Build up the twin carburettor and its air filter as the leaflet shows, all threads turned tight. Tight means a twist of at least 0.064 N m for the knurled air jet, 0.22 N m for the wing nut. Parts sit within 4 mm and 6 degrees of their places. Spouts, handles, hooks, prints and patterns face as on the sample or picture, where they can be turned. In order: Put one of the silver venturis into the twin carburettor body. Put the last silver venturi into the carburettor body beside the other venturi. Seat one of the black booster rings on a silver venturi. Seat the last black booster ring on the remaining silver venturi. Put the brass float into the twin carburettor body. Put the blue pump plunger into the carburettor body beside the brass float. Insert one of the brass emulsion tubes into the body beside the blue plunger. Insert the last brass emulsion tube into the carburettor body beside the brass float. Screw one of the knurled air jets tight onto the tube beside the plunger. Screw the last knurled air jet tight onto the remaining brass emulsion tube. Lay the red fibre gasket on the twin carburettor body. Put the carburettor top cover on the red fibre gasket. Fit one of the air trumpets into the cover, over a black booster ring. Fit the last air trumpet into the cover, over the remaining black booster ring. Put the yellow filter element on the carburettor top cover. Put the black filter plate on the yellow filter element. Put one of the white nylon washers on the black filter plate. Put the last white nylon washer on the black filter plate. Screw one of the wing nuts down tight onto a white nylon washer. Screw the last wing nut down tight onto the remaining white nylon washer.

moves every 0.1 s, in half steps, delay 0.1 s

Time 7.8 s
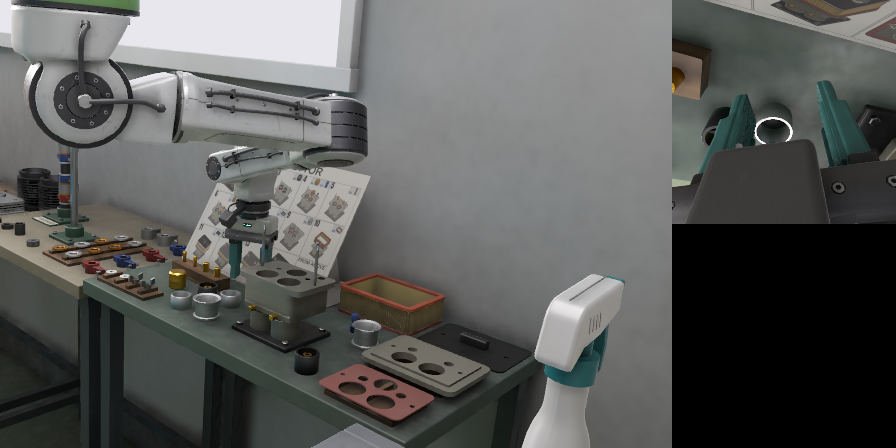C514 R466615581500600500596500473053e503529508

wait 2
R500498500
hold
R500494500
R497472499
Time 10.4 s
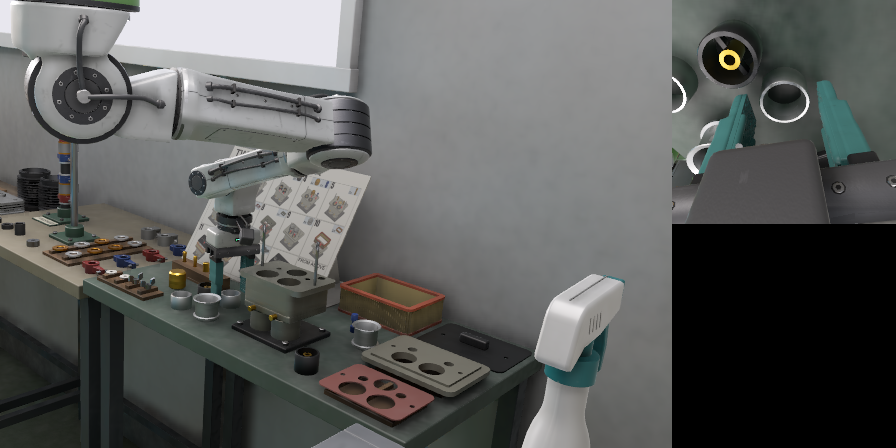C514 R458621571500600500583500556053e504529506

R500500500
hold
R500500500
hold
hold
R500500500500500500479
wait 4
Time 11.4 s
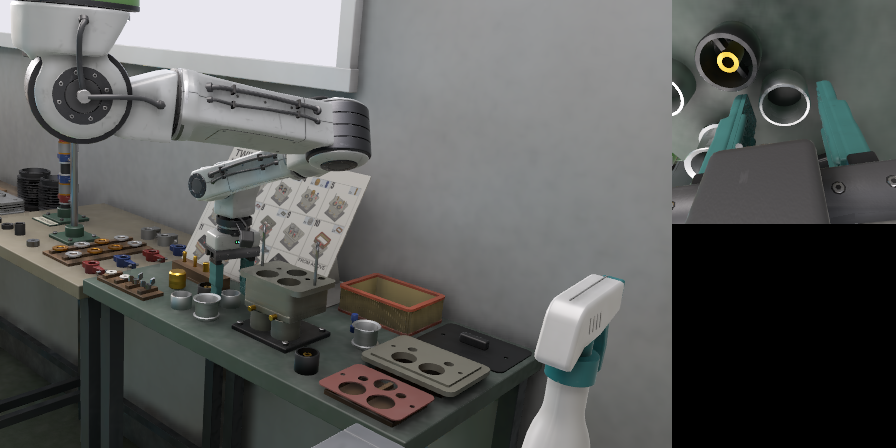C514 R459621572500600500583500556043e504530506

hold
hold
hold
R499484498
R500458494
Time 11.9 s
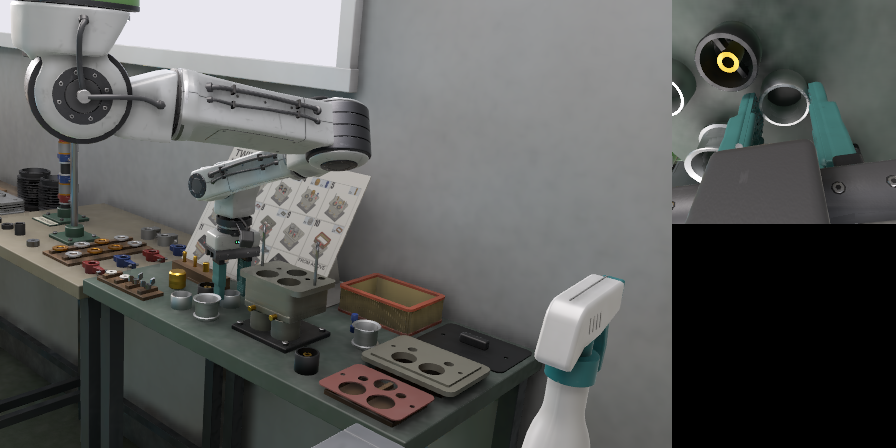C514 R459621571500600500583500556040e504530506

R502430485e514446485
R504410474
R508400464
R507398462
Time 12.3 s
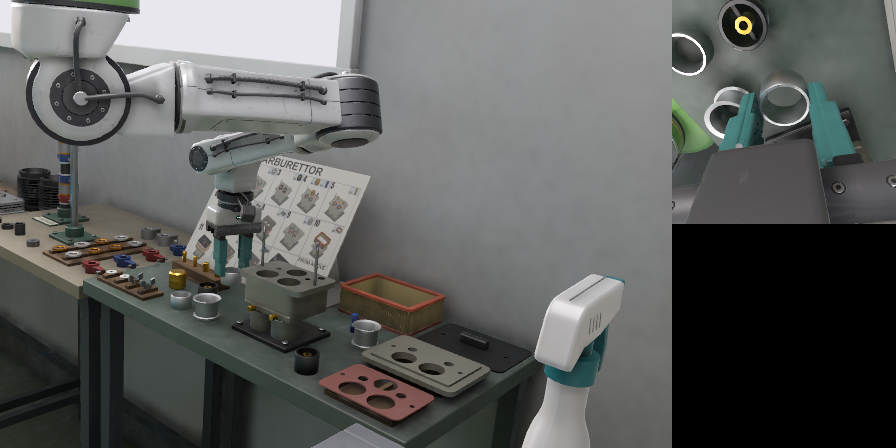C514 R459603566500600501583499556040e508517500

R509398462e513428460
R509396462e510422457
R513402454
R519414446
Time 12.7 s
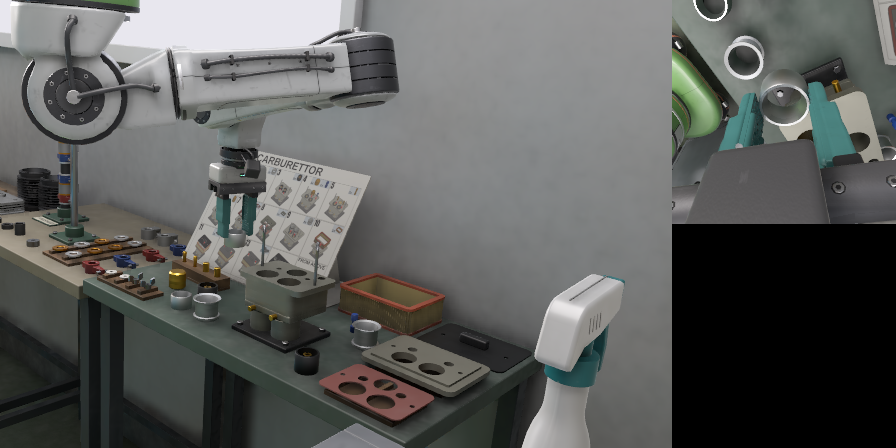C514 R461584559500600501583499556040e510505493

R533442437
R551482429e518480410
R561526441
R560560464
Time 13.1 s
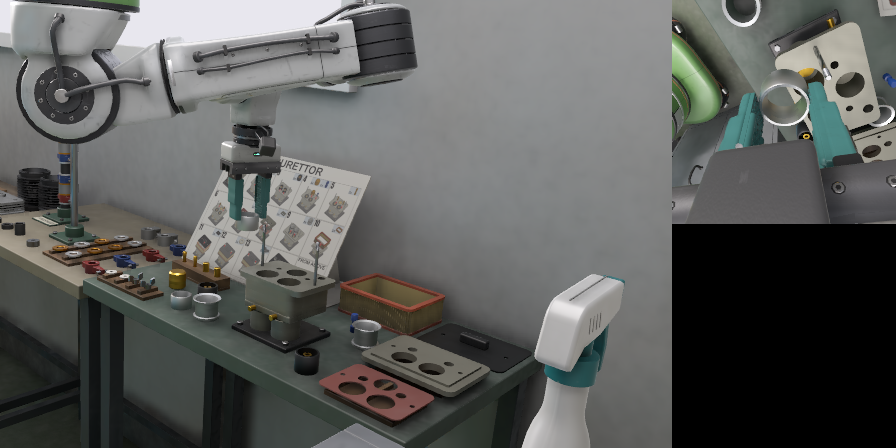C514 R469575546500600501583500556040e513497477

R546574488
R529566497
R515544502
R505522503
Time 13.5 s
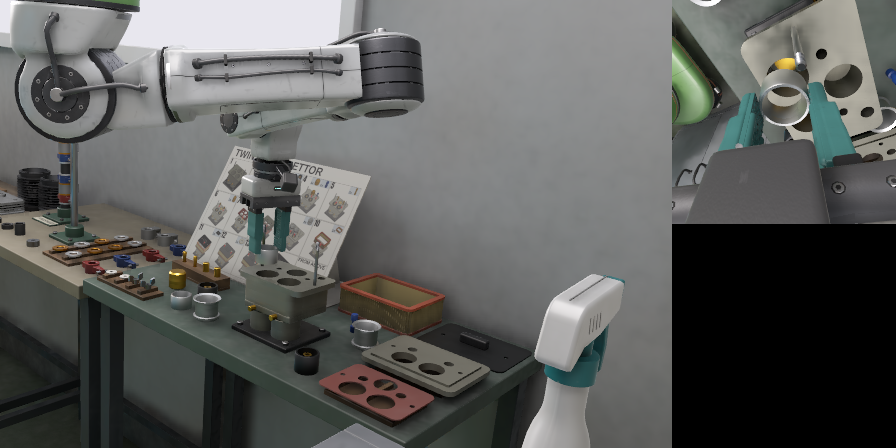C514 R478589543500600500583500556040e516506470

Re499498504
R500500500
hold
hold
